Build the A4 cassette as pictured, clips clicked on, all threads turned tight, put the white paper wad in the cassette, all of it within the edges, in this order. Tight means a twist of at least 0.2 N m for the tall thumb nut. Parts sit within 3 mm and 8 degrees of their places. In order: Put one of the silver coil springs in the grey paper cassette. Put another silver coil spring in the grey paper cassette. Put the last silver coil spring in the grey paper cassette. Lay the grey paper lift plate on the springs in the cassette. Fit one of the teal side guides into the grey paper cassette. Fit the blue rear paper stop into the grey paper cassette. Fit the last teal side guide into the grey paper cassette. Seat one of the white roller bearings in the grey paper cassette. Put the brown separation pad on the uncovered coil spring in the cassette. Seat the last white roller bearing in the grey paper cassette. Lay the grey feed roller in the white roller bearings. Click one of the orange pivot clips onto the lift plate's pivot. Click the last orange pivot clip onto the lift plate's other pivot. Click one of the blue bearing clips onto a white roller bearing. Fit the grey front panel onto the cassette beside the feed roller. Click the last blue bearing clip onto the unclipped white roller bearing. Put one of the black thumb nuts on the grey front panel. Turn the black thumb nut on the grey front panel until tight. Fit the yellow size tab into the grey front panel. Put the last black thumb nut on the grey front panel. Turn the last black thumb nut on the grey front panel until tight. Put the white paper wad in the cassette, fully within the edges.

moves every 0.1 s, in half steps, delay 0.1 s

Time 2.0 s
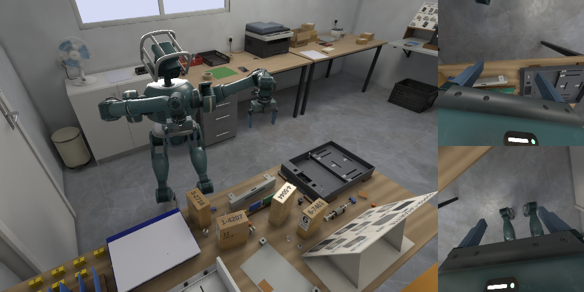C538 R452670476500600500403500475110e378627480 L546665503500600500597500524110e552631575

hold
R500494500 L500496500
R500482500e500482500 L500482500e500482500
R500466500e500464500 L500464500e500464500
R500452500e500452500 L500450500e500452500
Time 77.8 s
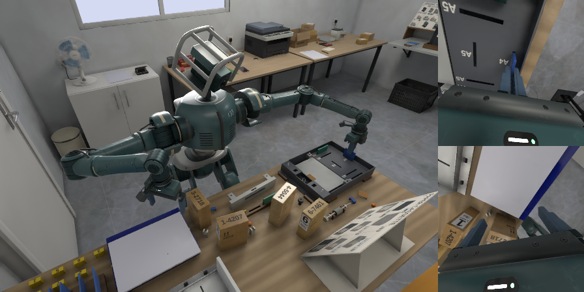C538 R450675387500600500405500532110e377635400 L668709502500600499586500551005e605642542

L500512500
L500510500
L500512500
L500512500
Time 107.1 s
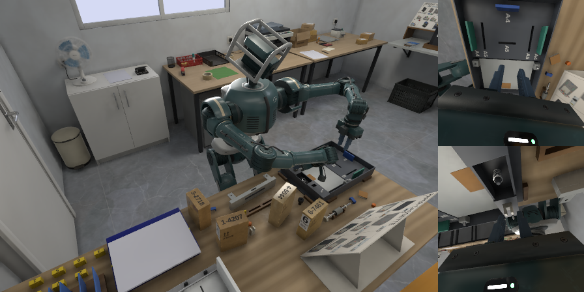C538 R589702472468577555413499450026e535647421 L644686481499600501539501408029e662638553

R401464441474522503500 L545558399497454499507e502508409
R390472435471526502500 L546560401497454499500e498514410
R389474436471526502500 L546560401499454498506e491520411
R390472435473526501500 L545558404499454498500e486518409
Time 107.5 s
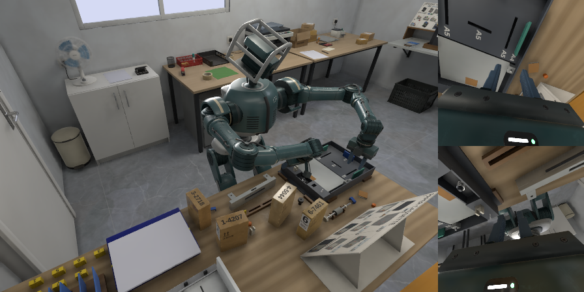C538 R567692458475587542406490467026e508631408 L655700458499600501570501428046e663641530

R389472436472528499500e365450488 L540558411499458498500
R390472435472528499500e363456501 L528552439497472499500
R390472435474528499500e358466513 L515546469497486499500
R389472436476528498500 L508532489497494499500
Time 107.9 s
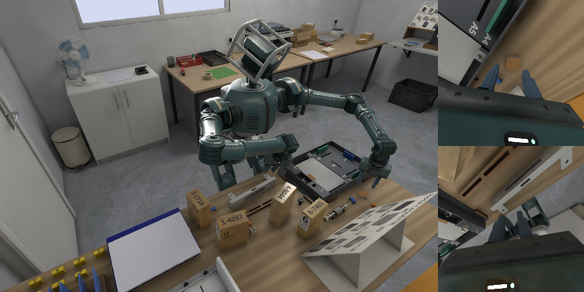C538 R547687446483594530402487486026e486624406 L661710444499600501585501447048e660644518

R390472435475528496500 L502514495
R390472435475530496500
R390472435476530495500 L500500500
R391472437477528492500 L500500500
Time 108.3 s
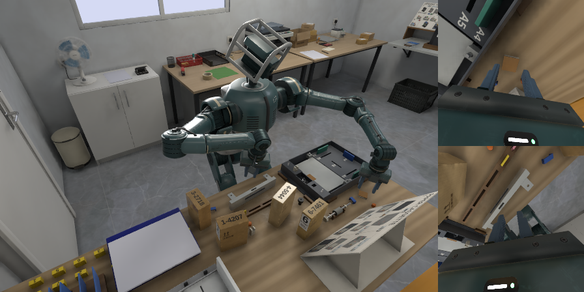C538 R525681433491598516401490509026e455623414 L662714442499600500586501449048e659646516

R397474439477528492500
R418478452484522495500
R445486467489514497500
R471494482495508498500
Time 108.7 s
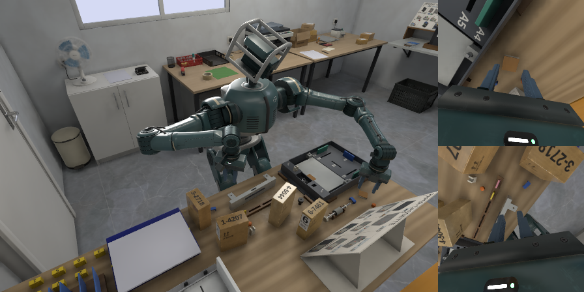C538 R504676421499600502404499529026e431633429 L662714442500600500586500449048e659646516

R489498492
hold
hold
L500514500
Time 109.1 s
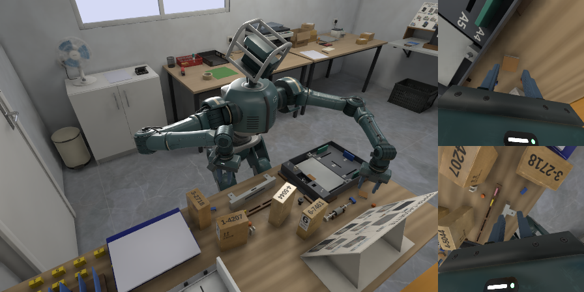C538 R501675419500600500405500532026e428635433 L662714442500600500586500449048e659646516

L498528501500498500500
L497538502
L497538499
L499534498
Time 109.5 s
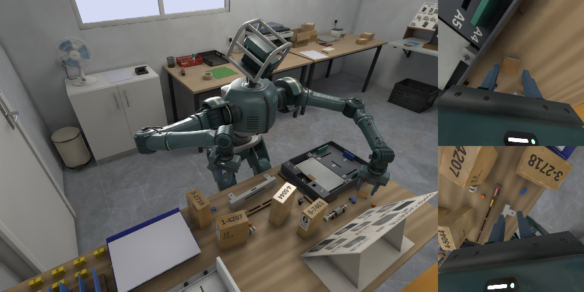C538 R501675419500600500405500532026e428635432 L662720442499600500587500450048e659649515

L500528500
L500516500
hold
hold
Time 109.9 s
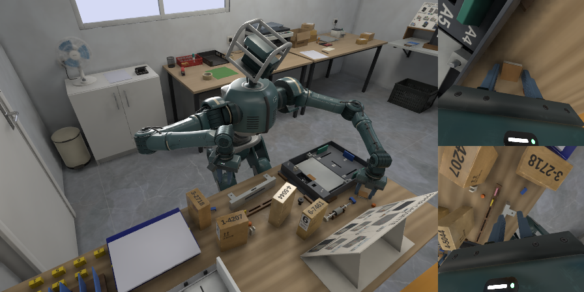C538 R501675419500600500405500532026e428635432 L662725442499600500587500450048e658651515

L500500500500500500460
L500500500500500500460
L500500500500500500460
L500500500500500500462
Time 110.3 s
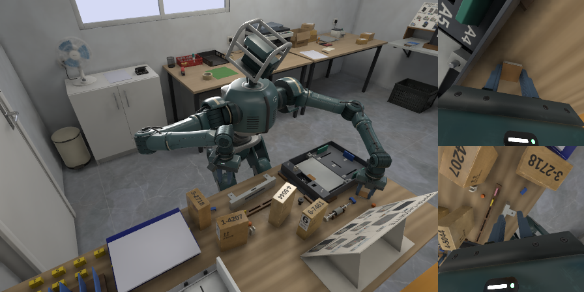C538 R501675419500600500405500532026e428635432 L662725442499600500587500450037e658651515

hold
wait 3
L500480500
L498454501
L494418501
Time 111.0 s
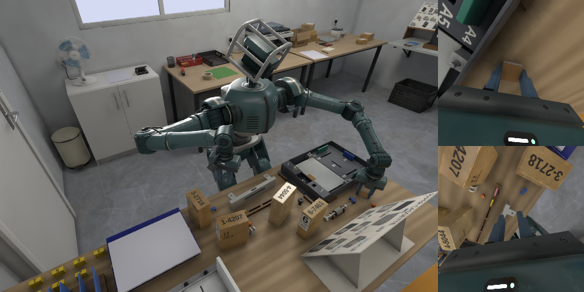C538 R501675419500600500405500532026e428635432 L662724442499600500587500450036e659650515

L481400506500504500500
L444422518500514500500
L405460528500522500500
L383488533502526499500e504488511
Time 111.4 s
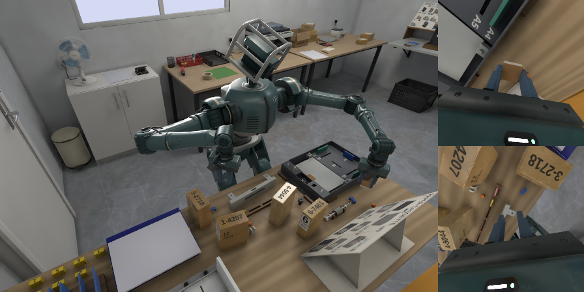C538 R501675419500600500405500532026e428635432 L656706444500600499584500446036e660644519

L377498534503528501500
L377502534501528502500
L377502534501528502500
L377502534500528500500
